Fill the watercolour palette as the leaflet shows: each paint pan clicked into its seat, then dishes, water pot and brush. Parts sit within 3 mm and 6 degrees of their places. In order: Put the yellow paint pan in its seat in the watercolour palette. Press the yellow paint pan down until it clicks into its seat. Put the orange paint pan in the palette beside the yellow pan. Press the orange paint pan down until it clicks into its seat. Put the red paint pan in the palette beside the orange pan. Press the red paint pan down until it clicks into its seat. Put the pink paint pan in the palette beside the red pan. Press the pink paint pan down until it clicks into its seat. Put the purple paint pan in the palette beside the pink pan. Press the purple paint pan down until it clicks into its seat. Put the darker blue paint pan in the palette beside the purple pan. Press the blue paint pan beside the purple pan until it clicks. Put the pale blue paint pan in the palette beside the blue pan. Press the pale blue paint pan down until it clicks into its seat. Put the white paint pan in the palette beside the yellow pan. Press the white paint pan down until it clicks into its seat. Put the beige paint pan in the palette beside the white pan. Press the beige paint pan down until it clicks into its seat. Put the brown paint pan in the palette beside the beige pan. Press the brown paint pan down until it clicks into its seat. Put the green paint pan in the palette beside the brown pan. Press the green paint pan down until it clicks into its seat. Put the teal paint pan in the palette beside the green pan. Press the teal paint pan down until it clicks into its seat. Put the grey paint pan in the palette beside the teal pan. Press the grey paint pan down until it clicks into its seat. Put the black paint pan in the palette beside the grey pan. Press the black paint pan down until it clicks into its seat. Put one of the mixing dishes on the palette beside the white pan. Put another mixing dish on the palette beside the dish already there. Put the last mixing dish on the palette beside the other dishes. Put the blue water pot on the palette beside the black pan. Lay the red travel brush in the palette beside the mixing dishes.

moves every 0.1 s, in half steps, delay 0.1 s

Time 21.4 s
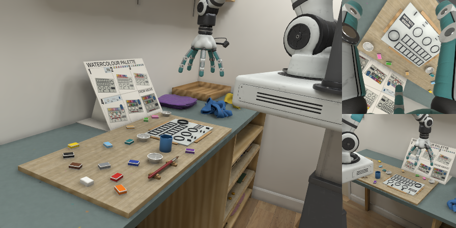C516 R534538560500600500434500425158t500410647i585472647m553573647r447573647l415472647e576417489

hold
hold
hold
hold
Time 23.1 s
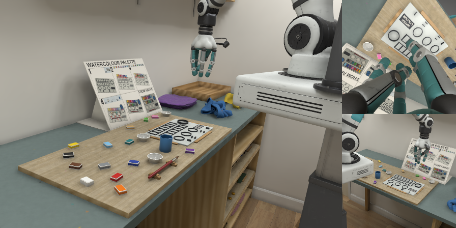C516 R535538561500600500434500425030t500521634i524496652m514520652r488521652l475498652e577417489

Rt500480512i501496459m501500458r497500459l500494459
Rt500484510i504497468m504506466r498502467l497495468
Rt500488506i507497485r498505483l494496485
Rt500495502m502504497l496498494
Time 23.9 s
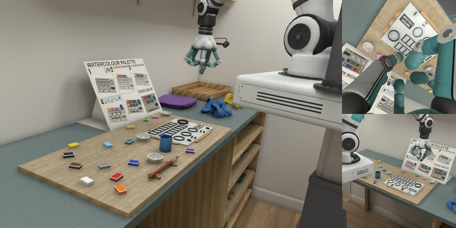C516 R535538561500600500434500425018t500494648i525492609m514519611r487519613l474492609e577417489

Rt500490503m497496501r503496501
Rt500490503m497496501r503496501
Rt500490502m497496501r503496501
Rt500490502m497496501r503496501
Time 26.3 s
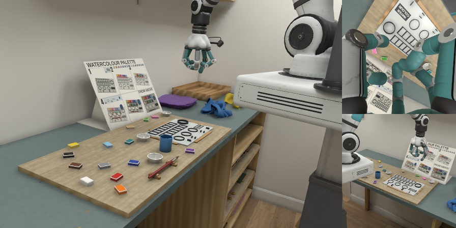C516 R523539551501600500437500423019t500463645i526492608m506503630r493504631l474492609e573416485

R407534419500492500500m498502503r503501502
R409534418500492503500m498502503r502501502
R410534419500492503500m499502503r502501502
R408534421500494503500m499502503r501501503
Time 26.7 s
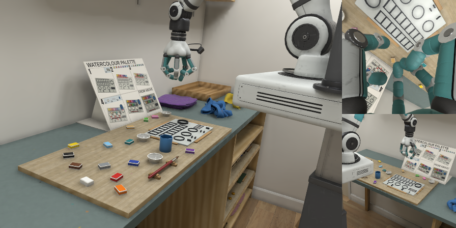C516 R504546535501600500441501419020t500463644i526492608m506506634r493506635l474492609e565418484

R408536421498494501500m499502503r501501502
R408534421498492501500m500502503r501501503
R408534421500492503500m500502503r500502503
R408534421500492503500t500499501m500502503r500502503
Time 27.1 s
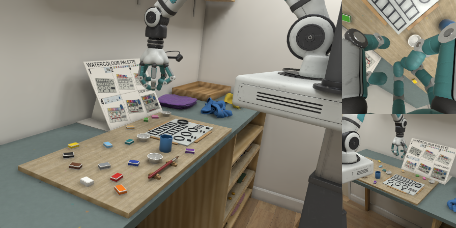C516 R481555516501600500446501416024t500463644i526492608m507508639r493509640l474492609e549425480

R408534421498492501500m501503503r499502503
R407534422498492501500t500498501m501503503r499502503
R408534423500492503500t500497501m502503503r498502503
R409534422500492503500m502502503r498503503
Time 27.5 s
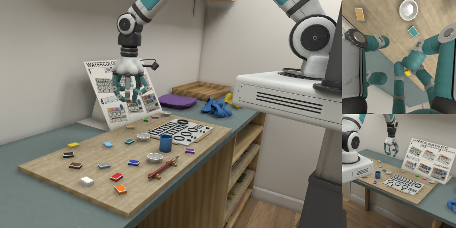C516 R460563499501600500451501413030t500461646i526492608m508512643r491512644l474492609e535435475

R408534421500494503500m502502503r498503503
R408534421500494503500m502502503
R411532424498492501500m501502502
R415532426498492501500
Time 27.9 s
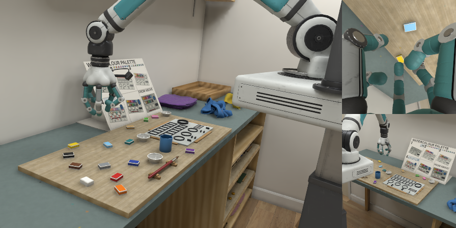C516 R440571481501600500456501410035t500459646i526492608m511514647r489515647l474492609e522449468

R426528435500494503500
R447518454500496503500
R470508475
R490502490
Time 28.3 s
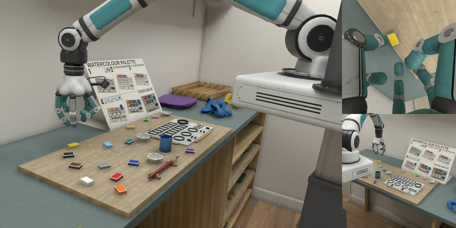C516 R427576471501600500459500409036t500459646i526492608m511515647r489515647l474492609e515461463

hold
hold
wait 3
R502496503
hold
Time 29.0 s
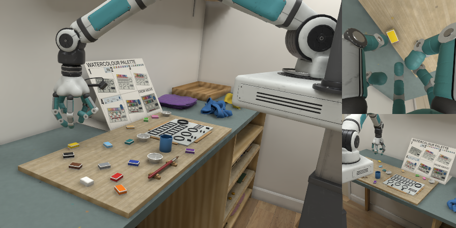C516 R427576470500600500459500409036t500459646i526492608m511515647r489515647l474492609e515461463

hold
hold
R501516502500508500500
R498538504500520500500
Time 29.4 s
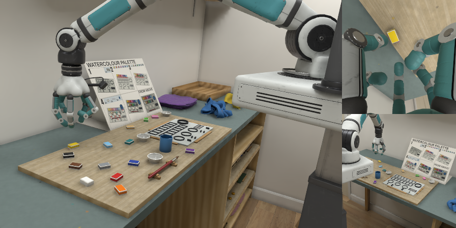C516 R426577471500600500457500410036t500459646i526492608m511515647r489515647l474492609e514462463

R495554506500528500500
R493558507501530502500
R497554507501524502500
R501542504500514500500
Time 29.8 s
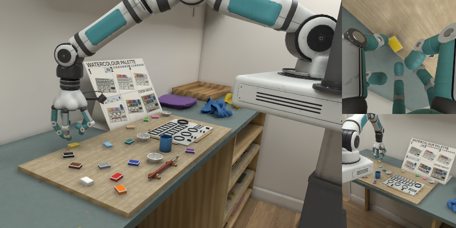C516 R425590472500600500440500420036t500459646i526492608m511515647r489515647l474492609e511472464

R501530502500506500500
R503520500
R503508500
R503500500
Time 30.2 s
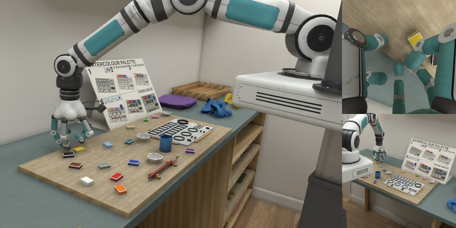C516 R425595472501600500438501422036t500459646i526492608m511515647r489515647l474492609e510476464

hold
hold
R506478495500492500500
R513458491500482500500
R522446479501462502500
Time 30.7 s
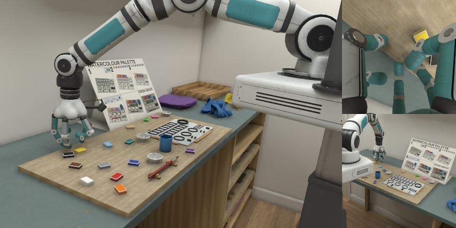C516 R425592472500600500441500419036t500459646i526492608m511515647r489515647l474492609e510475464

R533444471500442500500
R535442467500434500500
R535448470499436498500
R528460475499450498500
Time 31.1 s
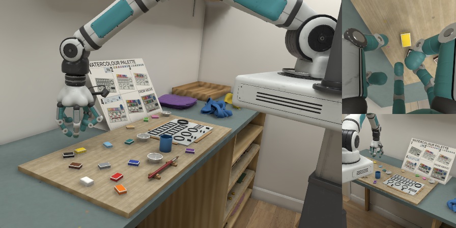C516 R432581466500600501479500402036t500459646i526492608m511515647r489515647l474492609e515461461

R520474483500466500500
R511486492500482500500
hold
hold
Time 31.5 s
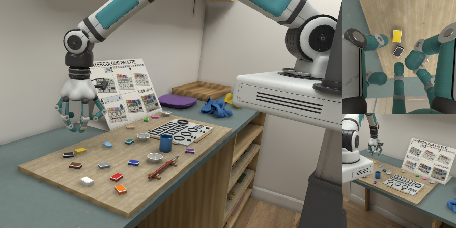C516 R435576463500600500501500400036t500459646i526492608m511515647r489515647l474492609e518454459

hold
R503486500500496500500
R504478502500486500500
R505490504500468500500
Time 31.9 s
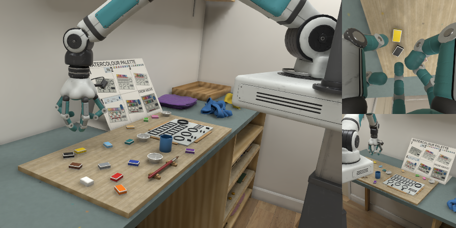C516 R435574463500600500506500400036t500459646i526492608m511515647r489515647l474492609e519453459

R505510504500450500500
R504522505500440500500
R504526505500438500500
R506528505500440500500
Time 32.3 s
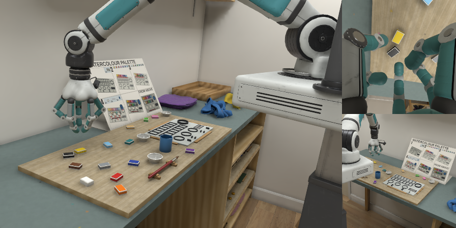C516 R435578464500600500546500411036t500459646i526492608m511515647r489515647l474492609e518455459

R508528504500444500500
R507522503500456500500
R504514502498472501500
R503504500498486501500
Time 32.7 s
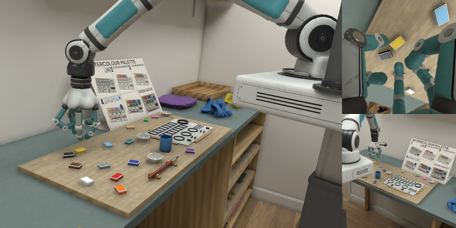C516 R436583464500600500572500431036t500459646i526492608m511515647r489515647l474492609e516458460

hold
hold
hold
Rt500509501
Rt500511501
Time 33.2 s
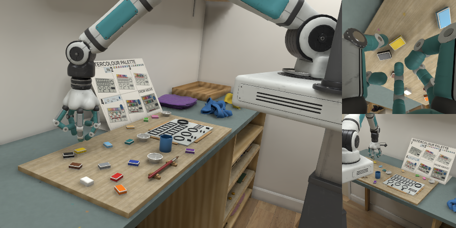C516 R436584464500600500574500433035t500459646i526492608m511515647r489515647l474492609e516458460

Rt500510500
hold
hold
Rt500501500
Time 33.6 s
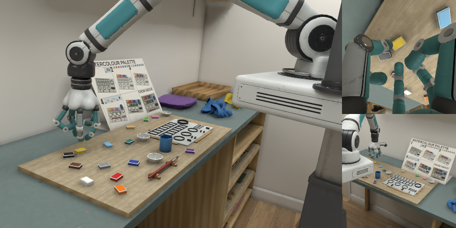C516 R436584464500600500574500432028t500471647i526492608m511515647r489515647l474492609e516458460

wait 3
R503516500
R503534500501502502500
R503540500
R502536499
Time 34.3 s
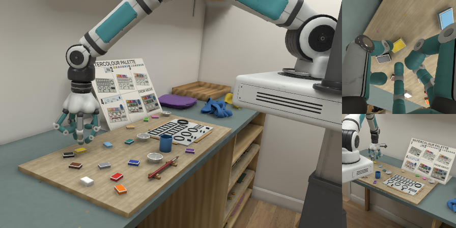C516 R436589464500600500573500432028t500471647i526492608m511515647r489515647l474492609e515461460

R502530499
R503520500
R503508500
hold
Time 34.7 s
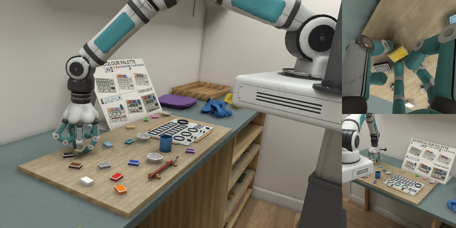C516 R436595464500600500573500432028t500471647i526492608m511515647r489515647l474492609e513465460

hold
hold
R503498500t500510500m498497500r503497500
hold
Rm498497500
